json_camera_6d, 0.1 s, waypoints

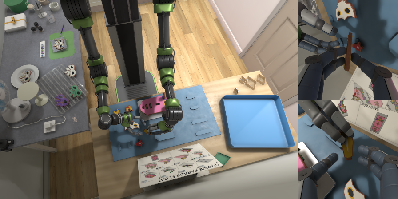R -47 180 1062, 74 53 42, -48 85 -22, 37, tips 0 -28 146, 12 27 147, -12 26 146. L 7 202 1053, -76 40 51, 65 50 57, 6, tips 0 12 146, 12 -11 147, -12 -12 147. Base. Camera 1172, -1 -39 -92
{"right": {"position": [-0.047, 0.180, 1.062], "rotation": [0.474, 0.043, -0.880, -0.481, 0.849, -0.218], "gripper": 0.037, "thumb": [0.000, -0.028, 0.146], "index": [0.012, 0.027, 0.147], "middle": [-0.012, 0.026, 0.146]}, "left": {"position": [0.007, 0.202, 1.053], "rotation": [0.030, -0.765, 0.643, 0.651, 0.503, 0.569], "gripper": 0.006, "thumb": [0.000, 0.012, 0.146], "index": [0.012, -0.011, 0.147], "middle": [-0.012, -0.012, 0.147]}, "base": [0.000, 0.000, 0.000]}

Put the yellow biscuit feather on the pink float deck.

{"right": {"position": [-0.050, 0.180, 1.060], "rotation": [0.477, 0.054, -0.877, -0.487, 0.847, -0.213], "gripper": 0.031, "thumb": [0.000, -0.023, 0.146], "index": [0.012, 0.021, 0.147], "middle": [-0.012, 0.022, 0.146]}, "left": {"position": [0.007, 0.202, 1.052], "rotation": [0.029, -0.765, 0.643, 0.651, 0.503, 0.569], "gripper": 0.000, "thumb": [0.000, 0.006, 0.144], "index": [0.012, -0.006, 0.146], "middle": [-0.012, -0.007, 0.146]}, "base": [0.000, 0.000, 0.000]}
